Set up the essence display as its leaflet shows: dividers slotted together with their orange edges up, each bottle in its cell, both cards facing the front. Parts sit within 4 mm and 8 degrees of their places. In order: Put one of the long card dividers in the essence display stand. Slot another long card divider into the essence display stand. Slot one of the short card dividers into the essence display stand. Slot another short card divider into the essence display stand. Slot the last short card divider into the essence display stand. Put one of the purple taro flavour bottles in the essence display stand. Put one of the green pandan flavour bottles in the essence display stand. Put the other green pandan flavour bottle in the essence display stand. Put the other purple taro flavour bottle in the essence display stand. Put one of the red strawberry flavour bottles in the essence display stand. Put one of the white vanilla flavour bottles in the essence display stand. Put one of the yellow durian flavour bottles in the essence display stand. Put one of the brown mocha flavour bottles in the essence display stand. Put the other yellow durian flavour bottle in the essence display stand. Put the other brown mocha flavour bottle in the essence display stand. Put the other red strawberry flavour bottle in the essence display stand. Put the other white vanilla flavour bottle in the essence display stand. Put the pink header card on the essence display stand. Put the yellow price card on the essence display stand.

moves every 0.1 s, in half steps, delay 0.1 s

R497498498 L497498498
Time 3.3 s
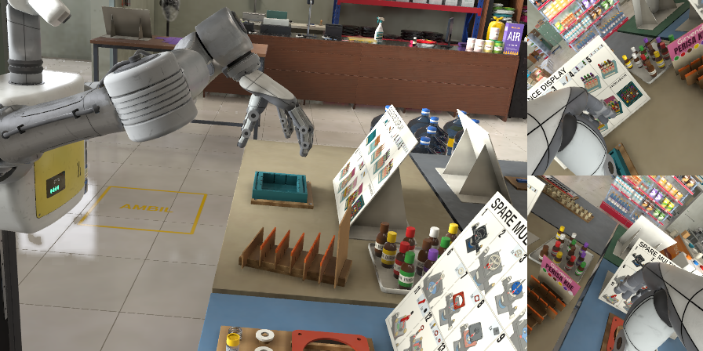C518 R513577534500600500599500486104t509490633i525612635m507613635r489613631e468540451 L509600652500600500401500514104t509510633i525388635m507387635r489387631e428604697

Ri499500500m500498500
Ri497500500m499479498r500489501
Ri494500500m498453484r499455493
Ri493500499m500441458r499437468
Rm501457454r500446443
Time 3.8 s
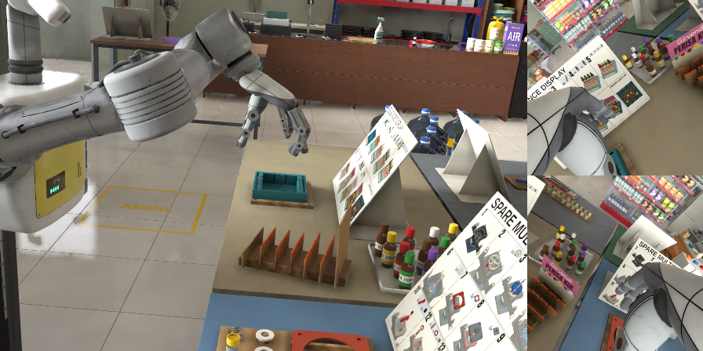C518 R513577534500600500599500486082t509490633i519612635m505565618r488569623e468540451 L509600652500600500401500514104t509510633i525388635m507387635r489387631e428604697

Rm502482466r501474449
Rm501496486r501494475
Rm500499493r501499493
Rm500500495r501501497
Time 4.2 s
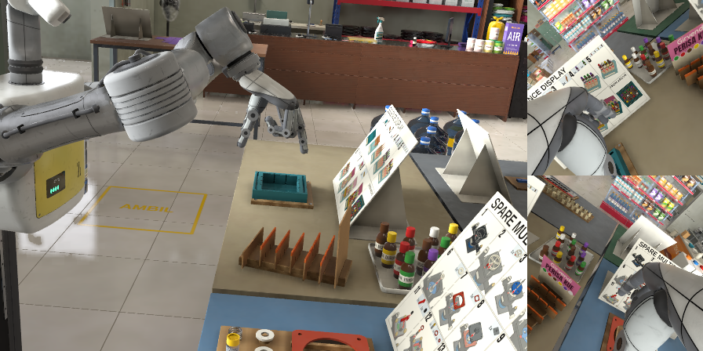C518 R513577534500600500599500486073t509490633i517612634m507547584r489543575e468540451 L509600652500600500401500514104t509510633i525388635m507387635r489387631e428604697

hold
Rt500503501i499497501
R498492499t501506501i499490502 L492492507
R498482499t501509500i499487501 L484488518e482492507
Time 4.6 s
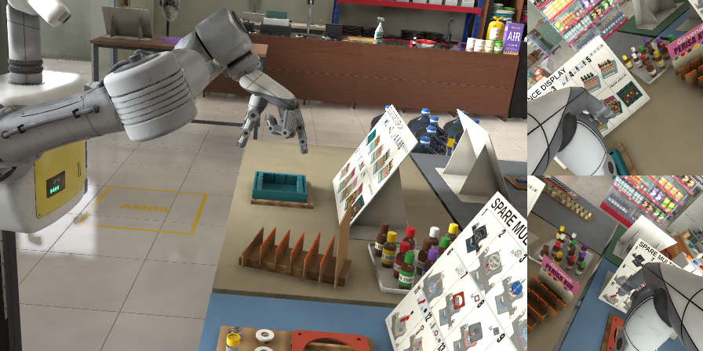C518 R513576534500600500599500486069t509493634i516609635m507547580r490544572e468540451 L508600652500600500401500514104t509510633i525388635m507387635r489387631e428604697

R496482499t502510500i500487500 L474486528e462482515
R496490499t501510500i500489500 L470486535e461488513
Rt501510500i500490500 L473496530e471504506
Rt502510500i500490500 L482510521
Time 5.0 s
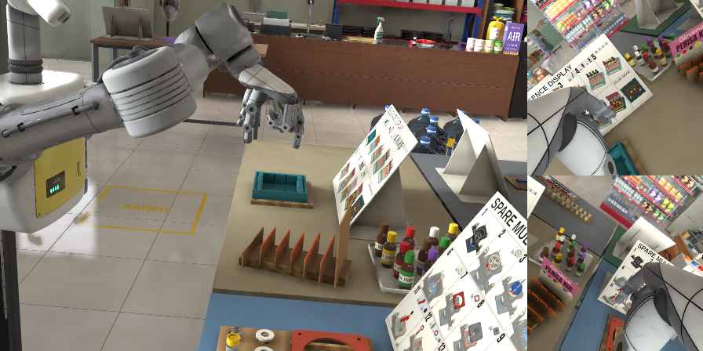C518 R512574535500600500599500486048t511505634i516592635m507547580r490544572e467539451 L503598659500600500401500514104t509510633i525388635m507387635r489387631e420603699

Rt501510500i500489500 L490512510
Rt501510500i500489500 L496506502
Rt501510500i500489500
Rt501509500i500489500
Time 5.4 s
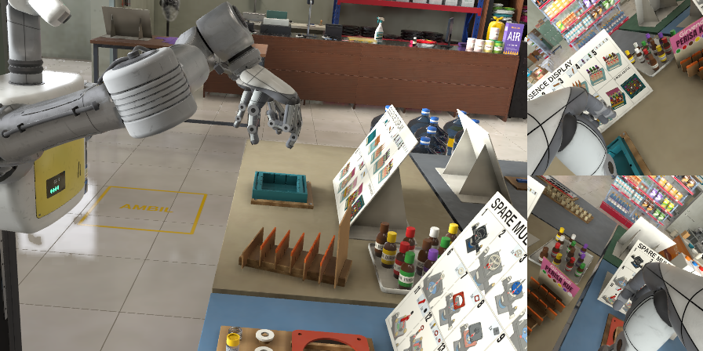C518 R513574535500600500599500486030t513517634i516579635m507547580r490544572e467539451 L503600660500600500401500514104t509510633i525388635m507387635r489387631e419605699

Rt501507500i500489500
R497498498t501508500i500489500 L497498498
Rt501509500i500495500
R495496496t502510500i501496500 L495496496
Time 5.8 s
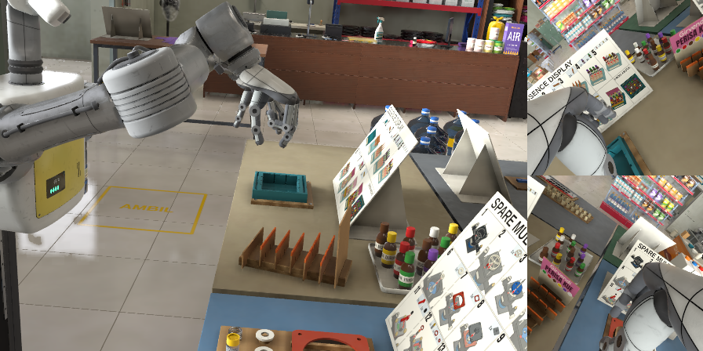C518 R513574535500600500599500486014t515527634i516567636m507547580r490544572e467539451 L503600660500600500401500514104t509510633i525388635m507387635r489387631e419605699

Rt500501499i501497499
Rt500510497i502485496m500500498r500500498 L495496496
R497498498t500501500i500499500m500500501r500499500
Ri499503501m500500501
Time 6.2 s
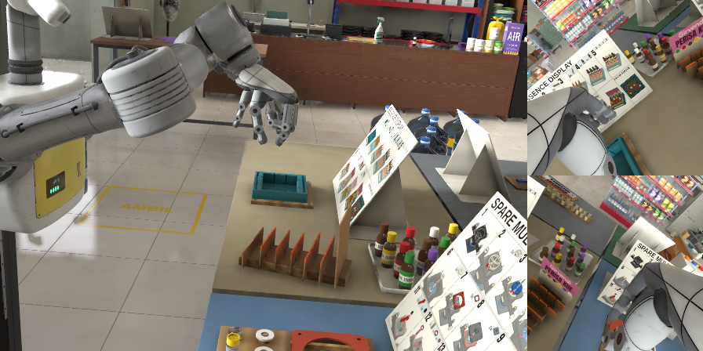C518 R512574534500600500599500486001t516535633i518558633m507547579r490544571e467538451 L502600660500600500401500514104t509510633i525388635m507387635r489387631e419605699

Rt500499502m500500501
Rt499500500i500501500
Rt501513496i502487495m500500497r499501498 B500504501
Rt501502500i500501500m500500499r500501500 B499511502
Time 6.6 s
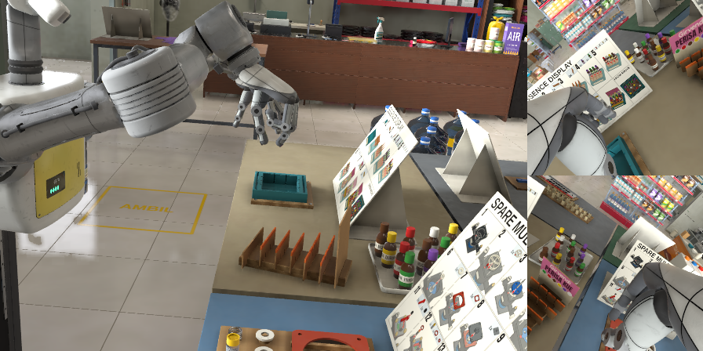C518 R512574535500600500599500486002t516536633i518561634m507547580r490543571e467538452 L502599660500600500401500514104t509510633i525388635m507387635r489387631e419605700

B498519504
Rm500500502r500500501 B497525505
B496531507
B496538508
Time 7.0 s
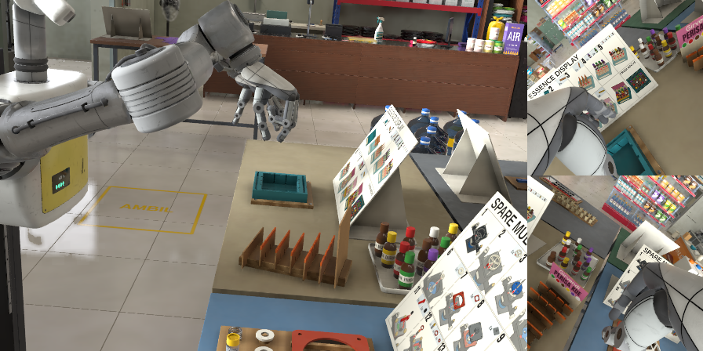C518 R513574546500600500599500488004t516536634i517564635m507547581r489544571e469538463 L501600672500600500401500512104t509510633i525388635m507387635r489387631e417605710

B495544509
B495550510
B494554512
B493559513
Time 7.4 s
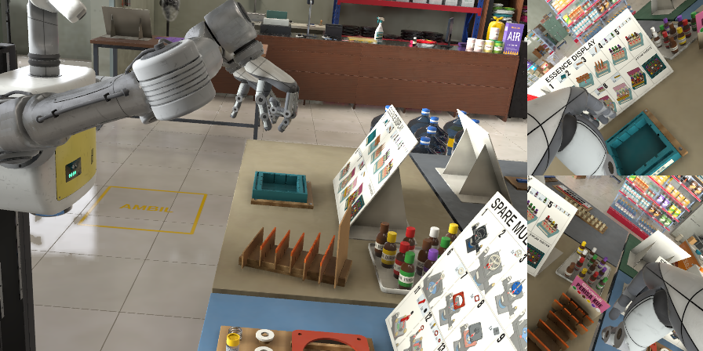C518 R513574570500600500600500491004t516536634i517565635m507547581r489544571e472538485 L498600695500600500400500509104t509510633i525388635m507387635r489387631e413605731

B492563514
B493566514
R497498498 B493568514
B492569515
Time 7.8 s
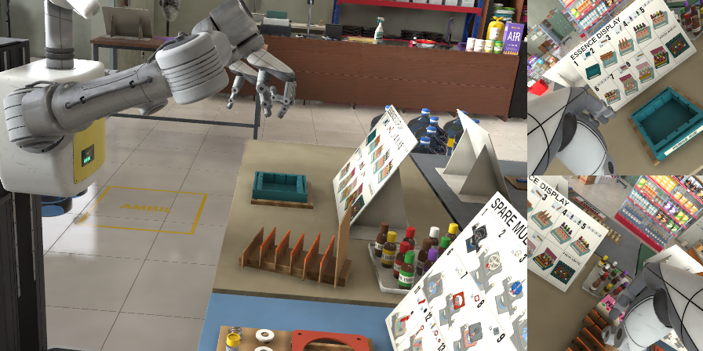C518 R513574603500600500600500495004t516536634i517565635m507547581r489544571e475538516 L492600727500600500400500505104t509510633i525388635m507387635r489387631e406605759

B491570515
B492571515
B492571515
B492569515
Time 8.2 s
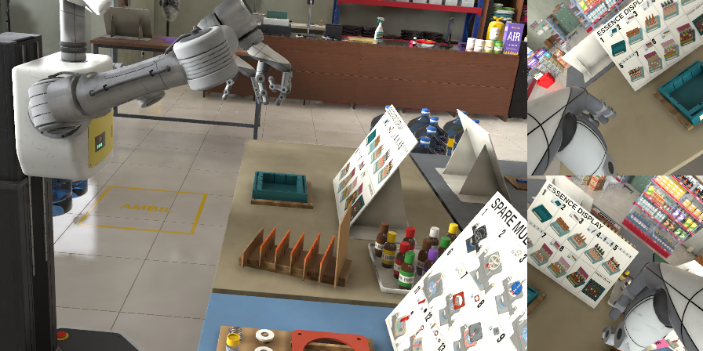C518 R511574638500600500600500499004t516536634i517565635m507547581r489544571e477538549 L485600761500600500400500501104t509510633i525388635m507387635r489387631e397605790

L500498497 B492567514
B493564514
B493561513
B493557512
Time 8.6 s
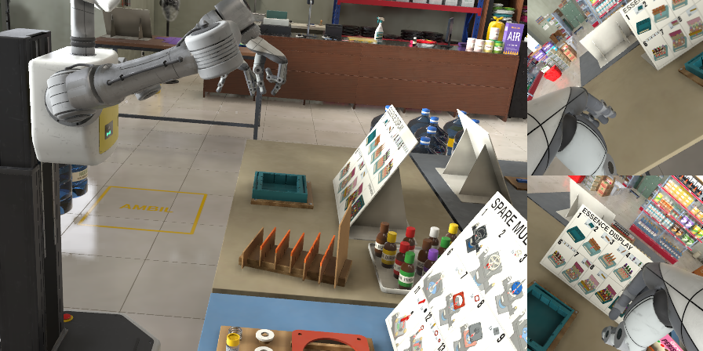C518 R508574670500600500600500503004t516536634i517565635m507547581r489544571e477538580 L477600792500600500400500497104t509510633i525388635m507387635r489387631e389604817

B494553511
B495547510
B495542509
B496535508
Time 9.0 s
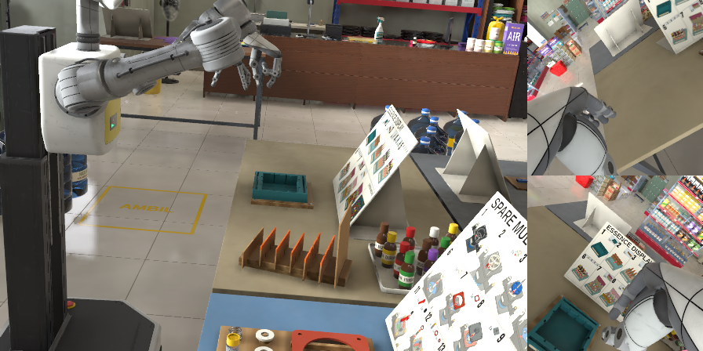C518 R505574694500600500600500506004t516536634i517565635m507547581r489544571e476539603 L470600815500600500400500494104t509510633i525388635m507387635r489387631e381604838

B497529507
B498522505
B498515503
B499508501
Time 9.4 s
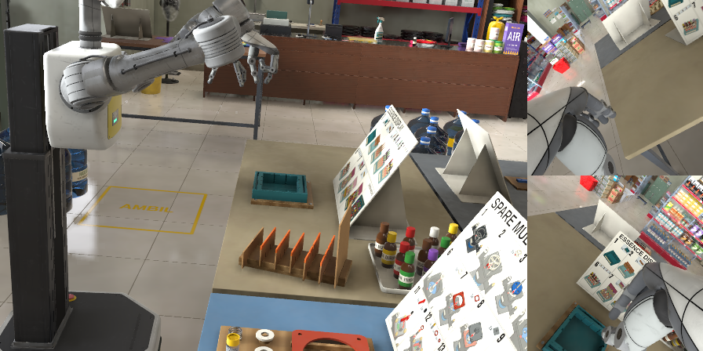C518 R503574706500600500600500507004t516536634i517565635m507547581r489544571e476539614 L467600827500600500400500493104t509510633i525388635m507387635r489387631e377604847

hold
hold
hold
hold
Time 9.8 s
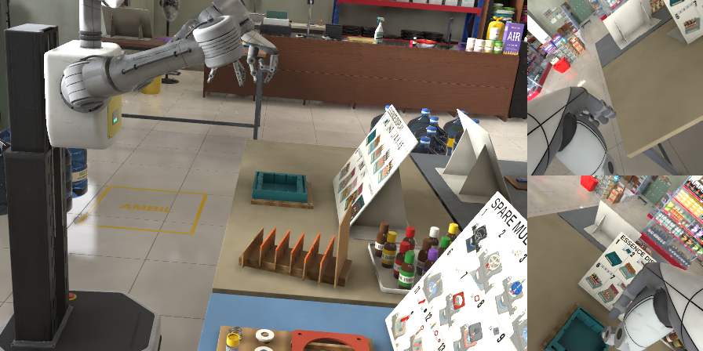C518 R503574706500600500600500507004t516536634i517565635m507547581r489544571e476539615 L467599827500600500400500493104t509510633i525388635m507387635r489387631e377604848

R497498498
R502500484
R509502464500502500500
R513504445
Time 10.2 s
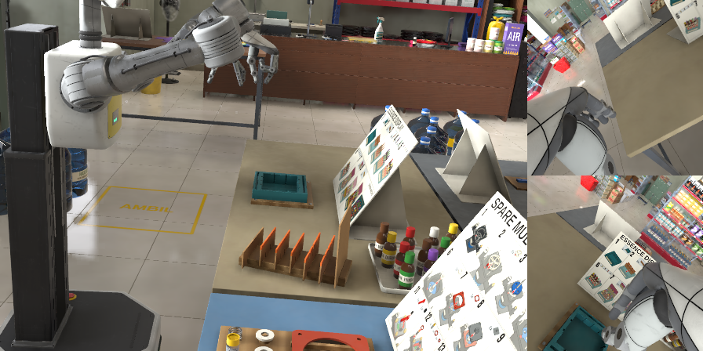C518 R504574703500600500600500507004t516536634i517565635m507547581r489544571e475539612 L467600827500600500400500493104t509510633i525388635m507387635r489387631e377605848

R518504431501502498500
R522506415500504497500
R526510400500506497500
R527510391500506497500
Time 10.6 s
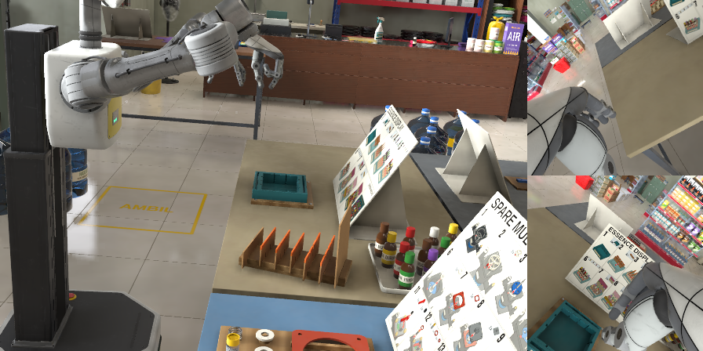C518 R508576687501600500600499504004t516536634i517565635m507547581r489544571e471543598 L467600827500600500400500493104t509510633i525388635m507387635r489387631e377605848

R530512388500506497500e458520412
R531514389500508497500e454518417
R530516391498508499500
R528516390498508499500
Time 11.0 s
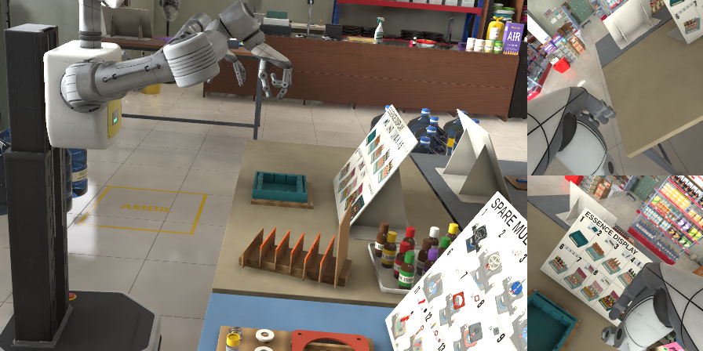C518 R515579665503600500600497499004t516536634i517565635m507547581r489544571e461547580 L467600827500600500400500493104t509510633i525388635m507387635r489387631e377605848

R528516390500508497500
R530518391501508496500
R530522391500508497500
R530524391500508497500e444514447
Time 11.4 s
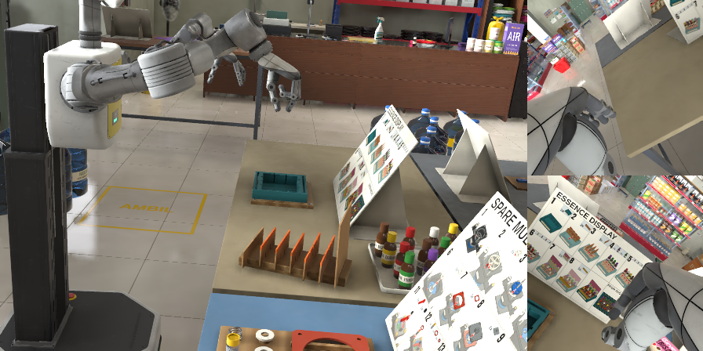C518 R521583642504600499600496494004t516536634i517565635m507547581r489544571e450552567 L467600827500600500400500493104t509510633i525388635m507387635r489387631e377605848

R528526390500508497500
R527528391499510494500
R528532394499510494500
R528534397500508497500
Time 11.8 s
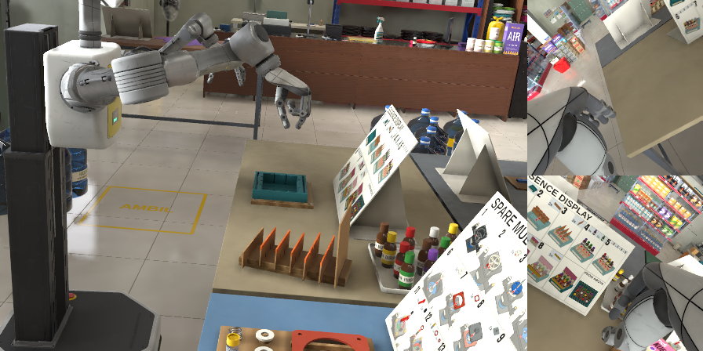C518 R527589620507600499599493488004t516536634i517565635m507547581r489544571e439554557 L467600827500600500400500493104t509510633i525388635m507387635r489387631e377605848

R528538397500508497500
R527544398501508496500
R526548400499508494500
R526554403498508496500e472508484
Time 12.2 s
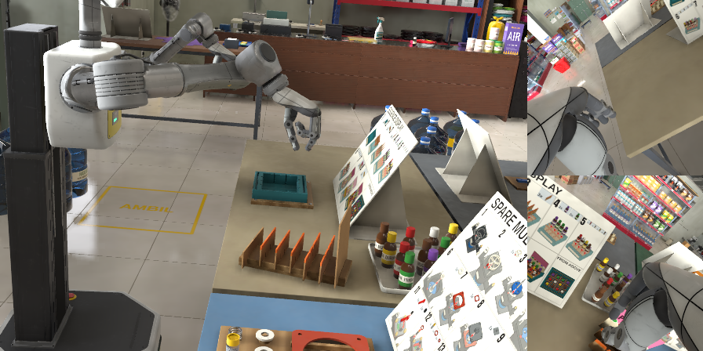C518 R533598599508600498598492483004t516536634i517565635m507547581r489544571e430558552 L467600827500600500400500493104t509510633i525388635m507387635r489387631e377605848

R526560407498508496500e481512489
R524566413500508497500
R522576419501508496500
R519586430501506496500
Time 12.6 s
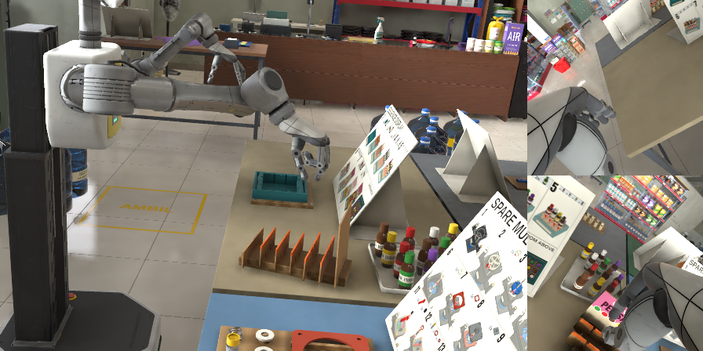C518 R538612581510600497597490478004t516536634i517565635m507547581r489544571e427561550 L467600827500600500400500493104t509510633i525388635m507387635r489387631e377605848

R514594441500506497500
R509594460500506497500
R506590475
R504572488500504497500
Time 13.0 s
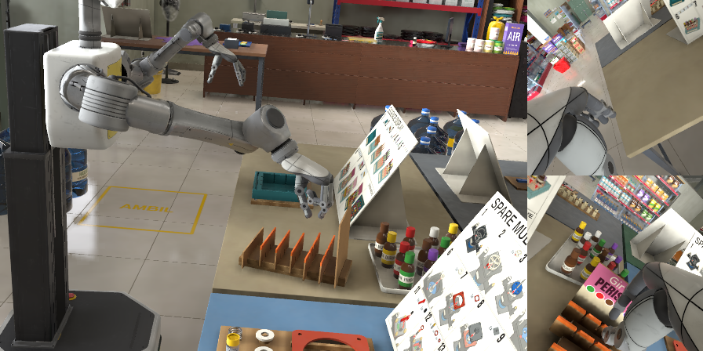C518 R541631571511599497596489474004t516536634i517565635m507547581r489544571e428568549 L467599827500600500400500493104t509510633i525388635m507387635r489387631e377605848

R501554496
R497528500
hold
hold
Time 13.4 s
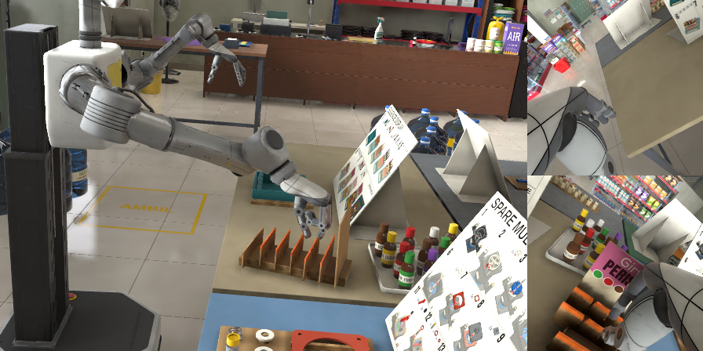C518 R541638571511599497596488473004t516536634i517565635m507547581r489544571e428572549 L467599827500600500400500493104t509510633i525388635m507387635r489387631e377605848

hold
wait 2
R499498502
R500498503
hold
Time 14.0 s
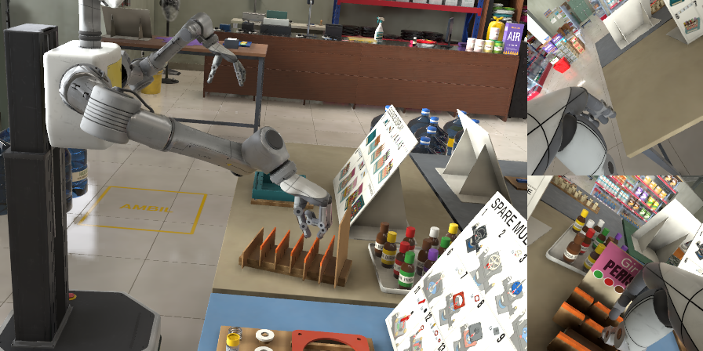C518 R541638571511599497596488473004t516536634i517565635m507547581r489544571e429572549 L467599827500600500400500493104t509510633i525388635m507387635r489387631e377605848

hold
hold
R498514499
R498530496500500497500t500502500i500499500e508510503
R498538496t501505500i500496500e506514502
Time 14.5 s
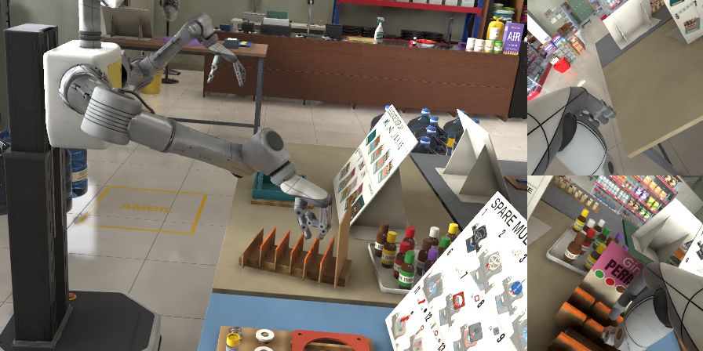C518 R541641571512599496596488473004t516536634i517565635m507547581r489544571e429573549 L467600827500600500400500493104t509510633i525388635m507387635r489387631e377605848

R498532499
R497520500t501504500i501496500
Rt501504500i501496500
Ri500496500
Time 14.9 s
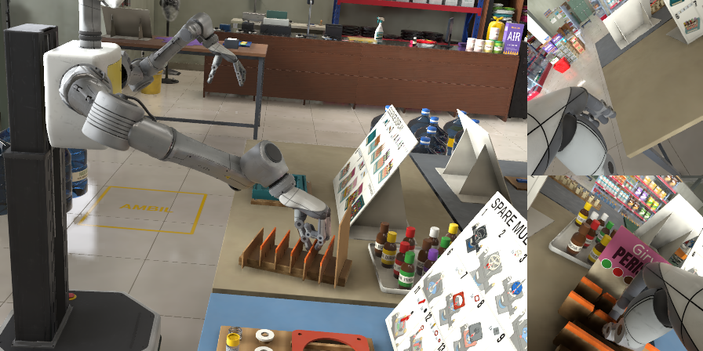C518 R541646571512599496595487473000t517541634i518560635m507547581r489544571e430575549 L467599827500600500400500493104t509510633i525388635m507387635r489387631e377605848

Rt501504500i500496500
Rt501507498i501493498m500500499
R498496499t502521491i504479490m500500496r500500497
R498484499t504534482i507467480
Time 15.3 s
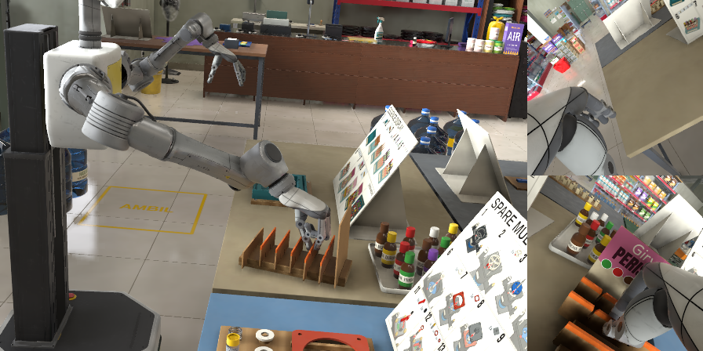C518 R541646571512599496595487473000t517543634i518558635m507547579r489544571e430575549 L467600827500600500400500493104t509510633i525388635m507387635r489387631e377605848

R497468500t505537479i508465477m500500496r500500497
R497452500t505537480i508464478m500500497r500500497
R497444500t505536480i508464478m500500497r500500497
R497444500t504536480m500500497r500500497
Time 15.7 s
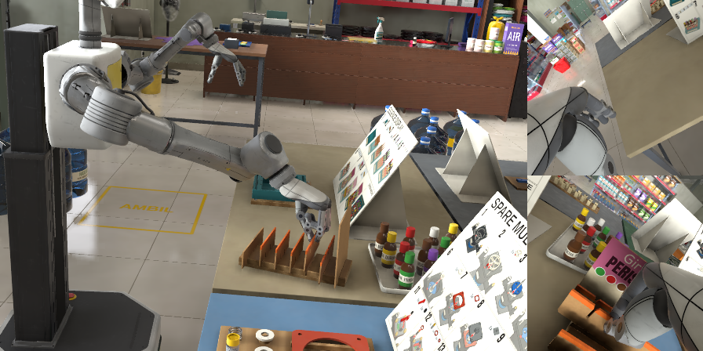C518 R541638571513599496595487473000t518545634i518557635m507548575r489544566e428571549 L467599827500600500400500493104t509510633i525388635m507387635r489387631e377605848

R497452500t504536480m500500497r500501497
R498470499t504536480m500500497r500501497
Rt504536480m500500497r500501497
Rt504536480m500500497r500501497
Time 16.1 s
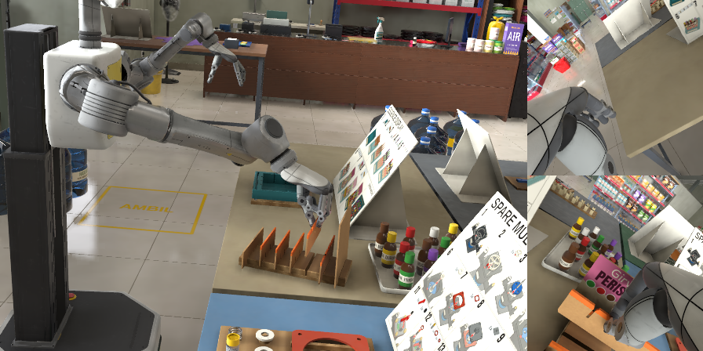C518 R541631571513599496595487473000t518545634i518557635m507548571r489545563e427568549 L467600827500600500400500493104t509510633i525388635m507387635r489387631e377605848

Rt504536480m500500497
Rt504536480m500501498r500501498
Rt504536480m500501498r500501499
R498488506t504536480
R497470515t504536480
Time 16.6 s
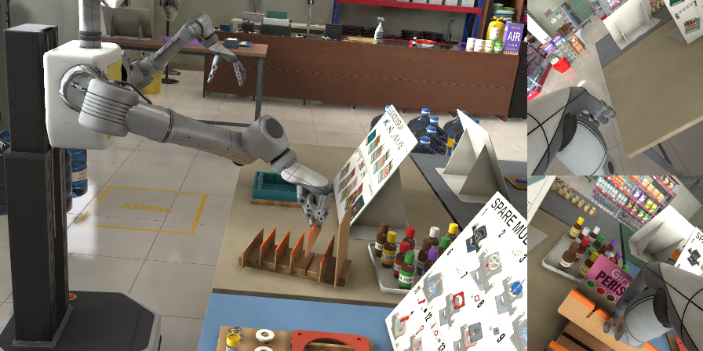C518 R541631571512599496595487473000t518545634i518557635m507549568r489546560e427568549 L467599827500600500400500493104t509510633i525388635m507387635r489387631e377605848

R493456537500498500500t504536480
R491452567500496500500t504536480
R487458592500496500500t504536480
R486466604500494500500t504536480e533496516
